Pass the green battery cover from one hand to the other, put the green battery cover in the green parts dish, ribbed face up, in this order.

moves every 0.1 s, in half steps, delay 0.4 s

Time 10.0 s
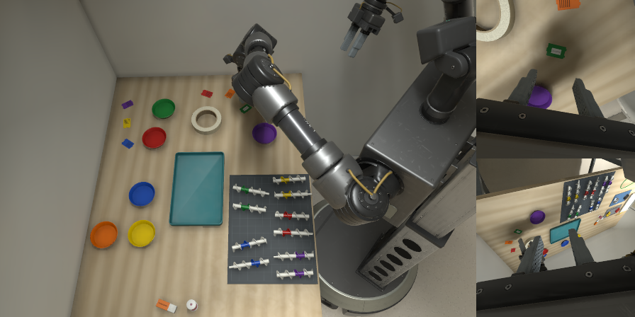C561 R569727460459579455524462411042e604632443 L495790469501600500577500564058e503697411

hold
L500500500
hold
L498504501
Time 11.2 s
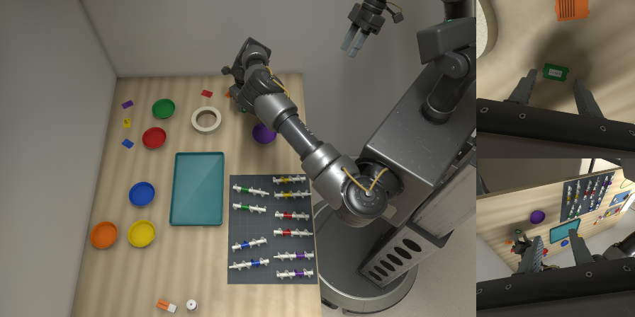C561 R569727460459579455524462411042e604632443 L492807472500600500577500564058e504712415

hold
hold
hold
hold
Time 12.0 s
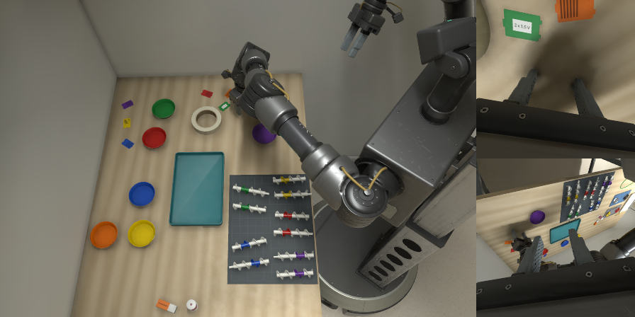C561 R569727460459579455524461411042e604632443 L491811472500600500577500564058e505717415

L492458501500496500500
L469454504500494500500
L448460506500494500500
L449474508500494500500
L460490508500494500500
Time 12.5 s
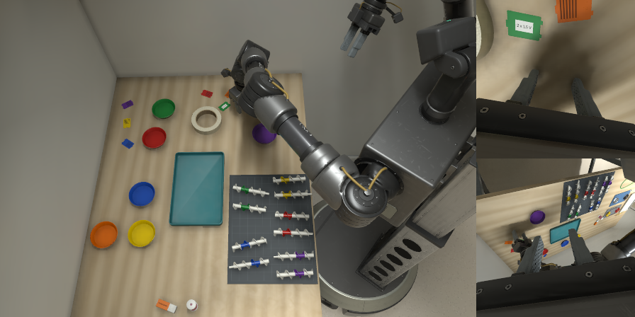C561 R569727460459579455524461411042e604632443 L491808472500600500577500564054e504715415

L478500505
hold
hold
hold
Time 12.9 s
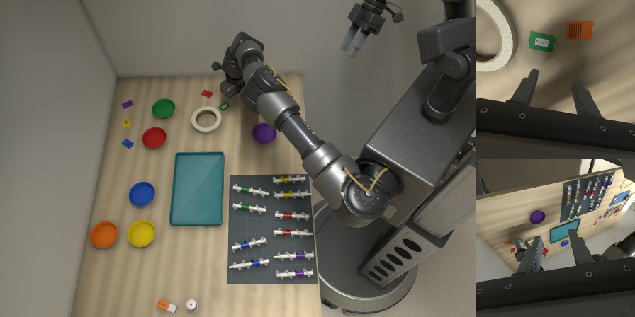C561 R569727460459579455524461411042e604632443 L483800473500600500574500567054e506713416

L499500498 B500500499
R503500501 L498500494 B500500496
R505500502500502500500 L494500492 B500500492
R508500503 L494498490500498500500 B500500488
R510500504500504500500 L491498489500496500500 B500500485
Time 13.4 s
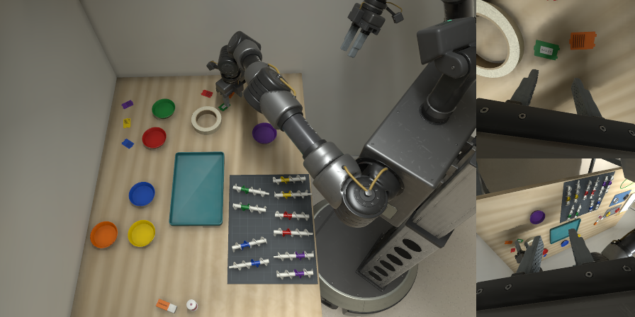C561 R569727460459579455524462411042e604632443 L480800474500600500573500568054e508715418

R511500506 L489498483500496500500 B500500482
R509498505500502500500 L484500476500496500500 B500500481
R505498502500502500500 L480500472500494500500 B500500479
R504500500 L476500469500492500500 B500500479
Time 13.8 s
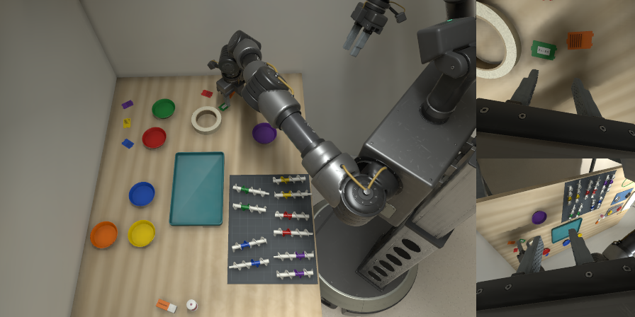C561 R572727462458579456521462410042e606632444 L481800475500600500574500567054e507714419

L475498465500492500500 B500500479
L475500465500492500500 B500500481
R497500499 L473500466500492500500 B500500483
R495500498 L474500468499494498500 B500500485
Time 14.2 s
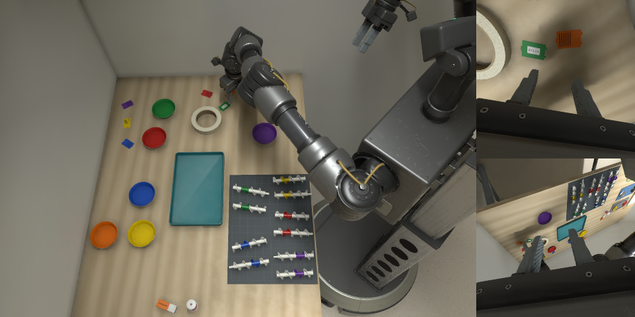C561 R579727465455579459514461409042e611632445 L484800478500600500576500565054e504712421

R495500498 L477500471499494498500 B500500488
R492500497500498500500 L482500473500494500500 B500500492
R490500497500496500500 L484498476 B500500496
R490500496500496500500 L486498482500496500500
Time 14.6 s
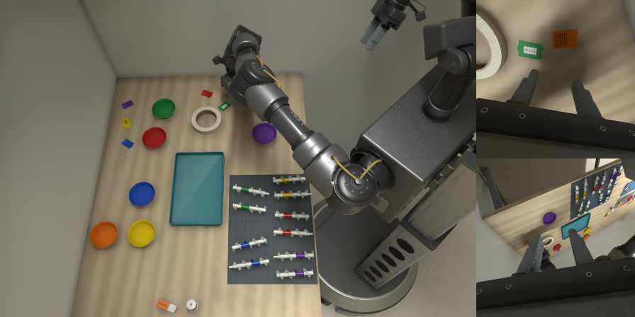C561 R584727467452579462509461408042e615632445 L484800479500600500576500565054e498710421

R490498496 L488500486
R492500497500498500500 L494500490
R497500499 L496500495
L499500498
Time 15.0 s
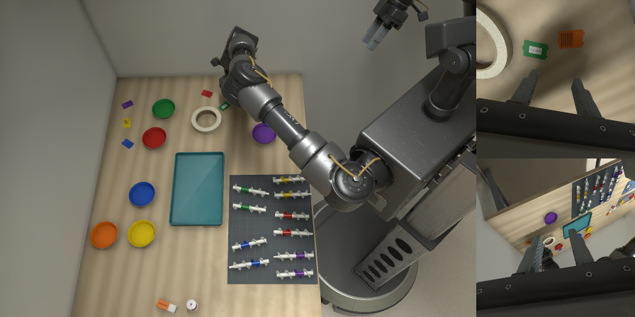C561 R585727467452579463508461408042e616632445 L483800477500600500575500566054e493709419

hold
hold
L497500499500500500497
L485500500
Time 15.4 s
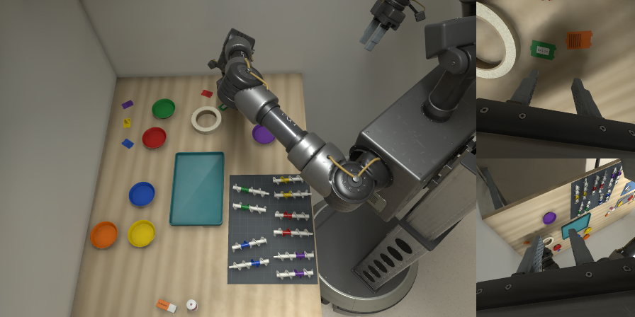C561 R583727467453579462509461408042e615633444 L481800475500600500574500567054e491708417

L470504501
L457516505500498500500
L452530505
L467538503
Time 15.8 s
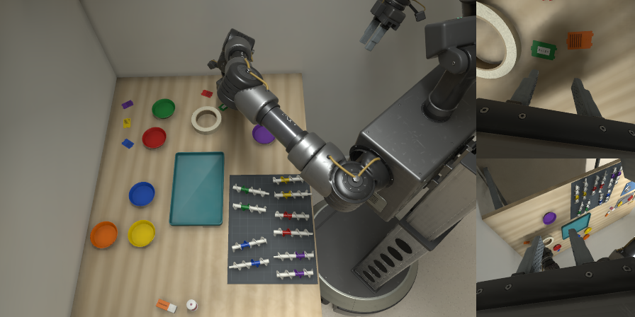C561 R584727467452579462509461408042e615633444 L481800475500600500574500567054e490708417

L487538501
L498532501
L500522500
L500516500
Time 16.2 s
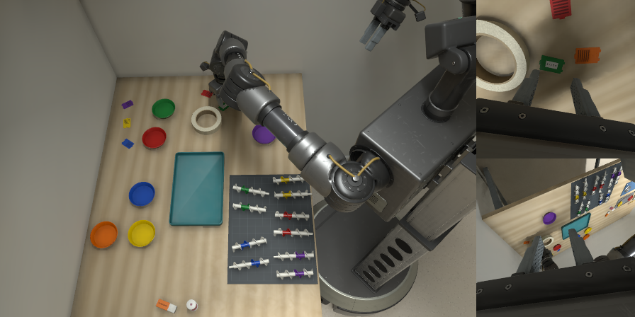C561 R584727467452579462509461408042e615633444 L473803475500600500574500568051e492713419

L500512500
hold
hold
L500504500500500500460
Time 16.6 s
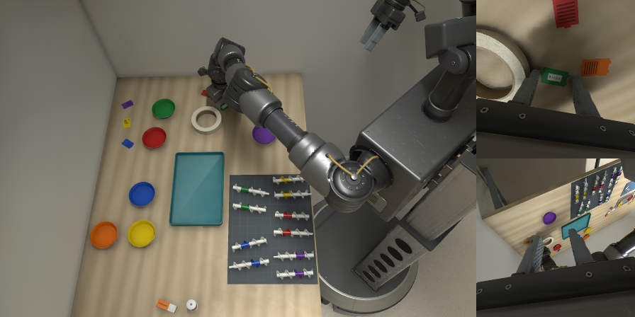C561 R584727467452579462509461408042e615633444 L471810475500600500574500568051e494718421

L500504500500500500460
L500504500500500500460
L500504500500500500460
L499504498500500500490
L499504498500500500490
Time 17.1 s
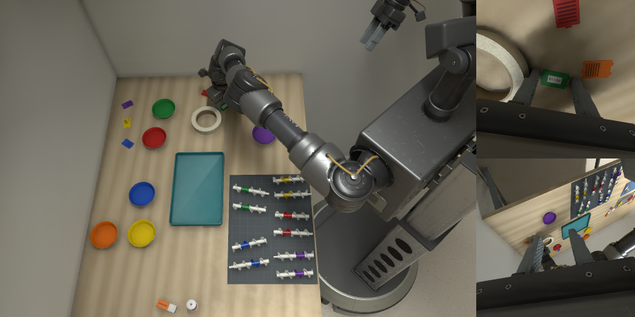C561 R584727467452579462509461408042e615633444 L471811475500600500574500568051e494719421

L499504498500500500490
hold
hold
hold
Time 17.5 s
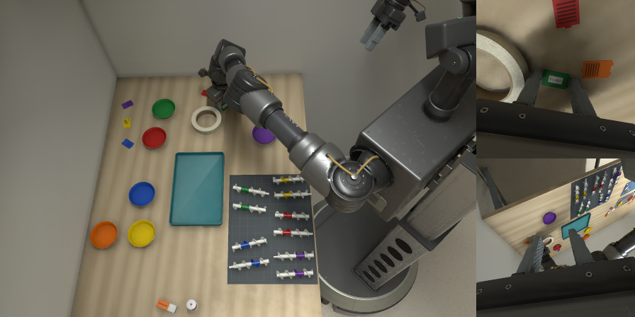C561 R584727467452579462509461408042e615633444 L471811475500600500574500568044e494719421

hold
L499494498
L500480500
L503458501502498495500
L509442501504500490500
L524424501507500484500
L545414503509500481500
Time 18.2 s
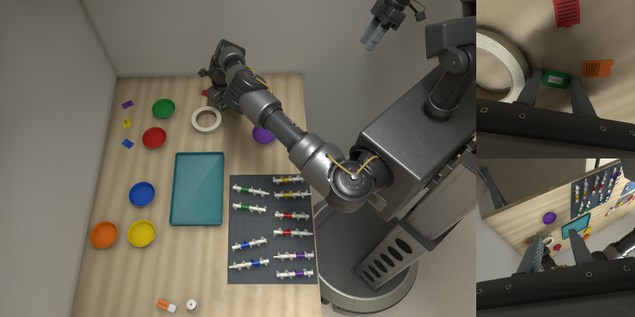C561 R584727467452579462509461408042e615633444 L471811475500600500574500568044e494719421

L570420506511500478500
L589438507510500477500
L604452507510500477500
L609462507510500477500
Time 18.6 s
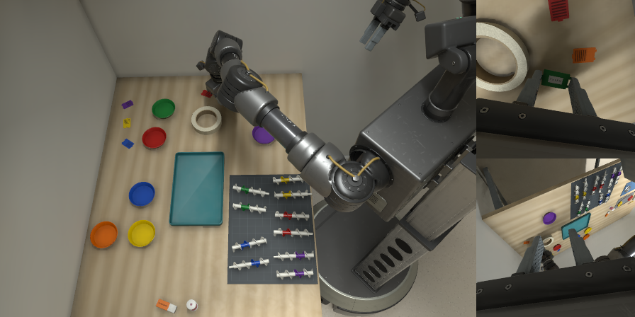C561 R584727467452579462509461408042e615633444 L474798476507600504573492568044e490711417

L612466508510500477500
L612466508510500477500
L613466507510500477500
L612466508510500477500
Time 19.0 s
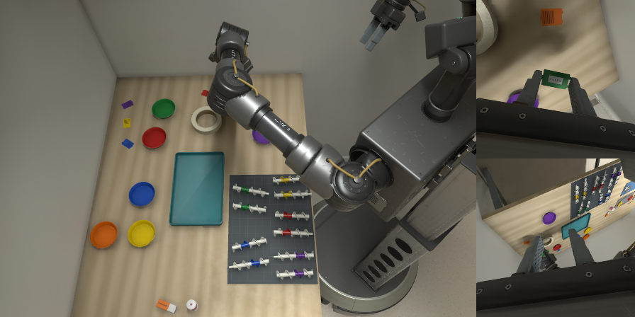C561 R584727467452579462509461408042e615633444 L493785477522597512570476567044e484703409

L609466507510500477500
L603468507511502478500
L580476506508502484500
L554484504505500487500
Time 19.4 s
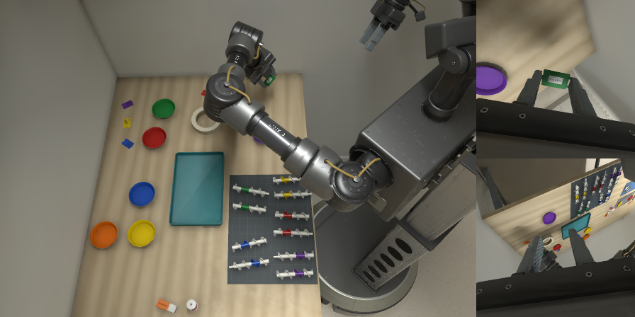C561 R584727467452579462509461408042e615633444 L516778479537591518565460564044e480704405

L525492503
hold
L502500499
hold
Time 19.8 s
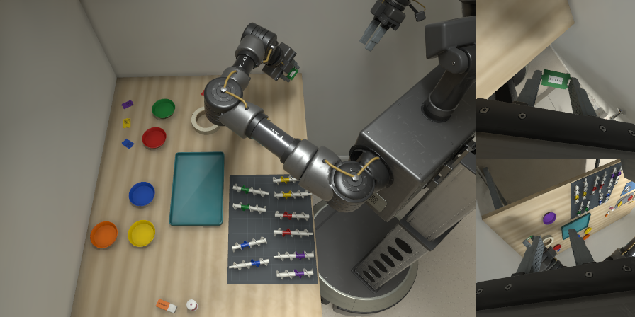C561 R584727467452579462509461408042e615633444 L535772480549584524560448561044e480709405

hold
B500500501
B501500506
B501500513
B502500521
B502500528
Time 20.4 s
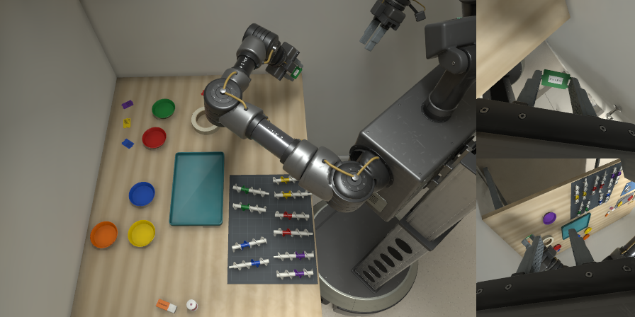C561 R584727467452579462509461408042e615633444 L537771481551583524558446561044e479710405

R497500499 L497500499 B503500534
B504500540
L499500498 B504500546
L499500498 B504500552
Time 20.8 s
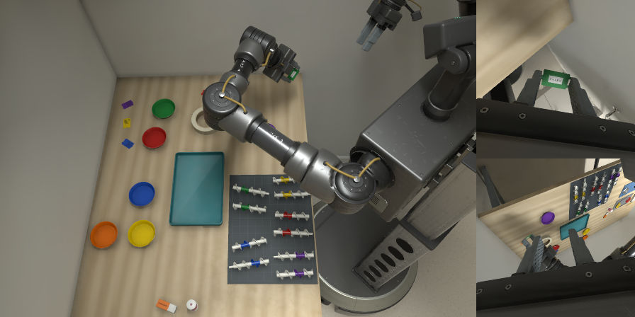C561 R580727466454579460512461409042e612633445 L533771478550583526556447563044e478710401

B505500557
B506500561
R499500498 L499500498 B506500567
B506500571
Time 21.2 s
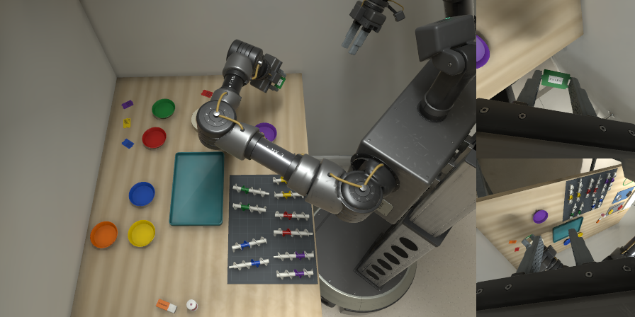C561 R569727462459579455523461411042e603633445 L520771469546583532548447569044e475710385

B507500574
B507500577
B507501580
B508501581
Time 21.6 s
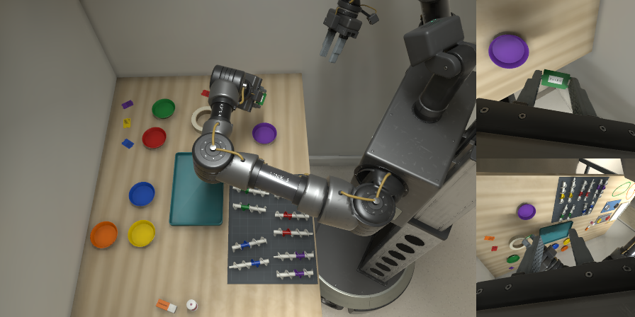C561 R552727454468579448539461417042e589633443 L503771451539583540534447577044e474710361

B508501583
B507501584
B507501583
B508501583
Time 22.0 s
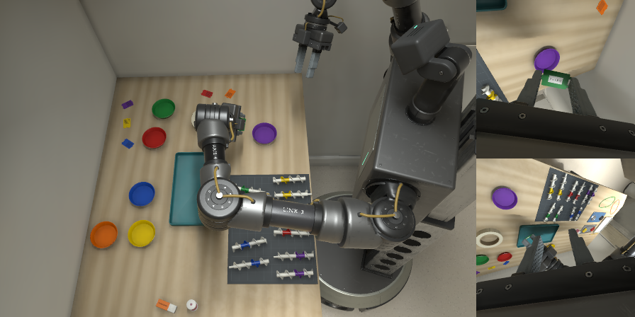C561 R533727439481579442558461428042e572633437 L487771425529583548516446583044e480710330

R502498499 B508501583
B507501581
B507501578
B507501576
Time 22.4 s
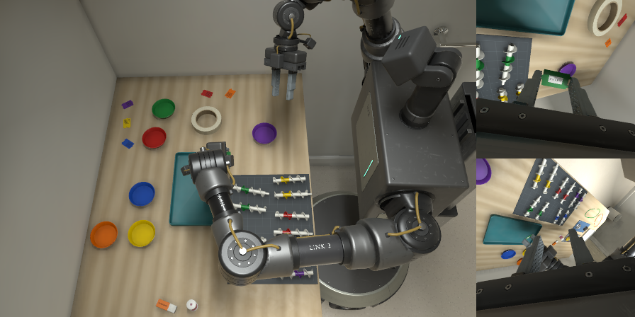C561 R518727418496579439574461445042e556633426 L476771393516583554494446584044e494710300

B507500573
B506500568
B506500565
R501500502 B505500560
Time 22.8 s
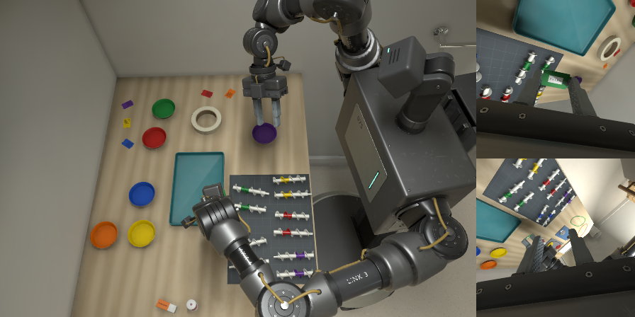C561 R508727395511579440585461465042e543633412 L474771361503583556474446580044e514710275

B505500556
B504500549
B504500543
L499500503 B503500537
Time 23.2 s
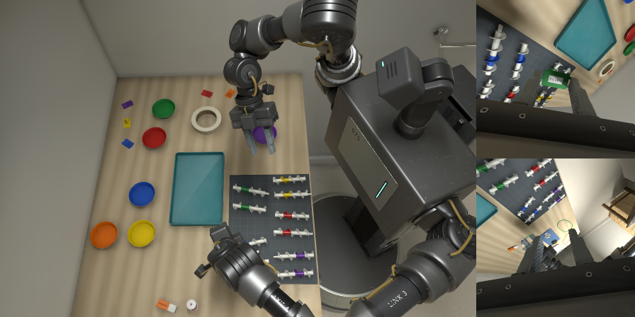C561 R505727374524579444591461483042e535633398 L479771333491583555457446573044e536710257

B503500531
B502500524
R499500503 B502500517
L499498503 B501500510
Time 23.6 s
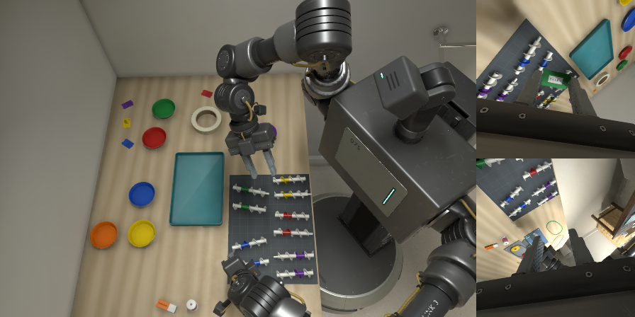C561 R505727359532579448592461498042e532633387 L486771314482583553447446565044e554710248

hold
hold
L501500502
hold
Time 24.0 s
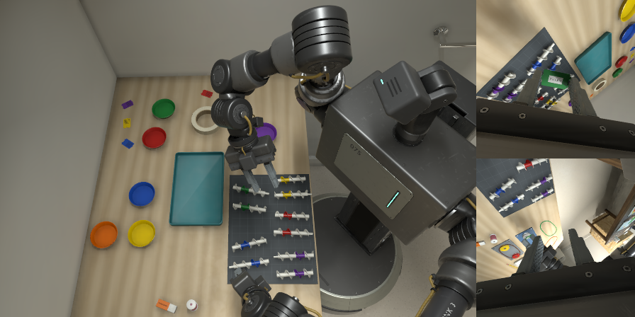C561 R506727351536579451592461505042e530633381 L491771305478583552442446561044e563710244

hold
R498500501 L501500502
R495502509496500500500 L499494513505500502500
R488506518488500498500 L495488530510500504500
